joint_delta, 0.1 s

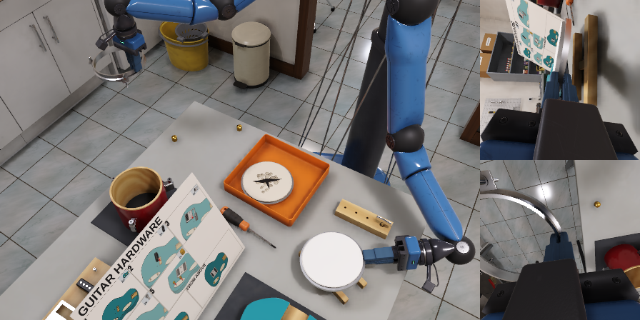R joints 1 57 54 0 -111 145, 714 -224 254, 0 0 -100, -57 82 0, 3. L joints 87 16 60 75 -105 161, 306 571 81, 92 -36 -18, -15 9 -98, 8. Torso joints 725. Base. Camera 761 912 1100, -20 -59 -78, -93 36 -3

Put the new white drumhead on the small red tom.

R499499502498500500497 L461493606469483518492
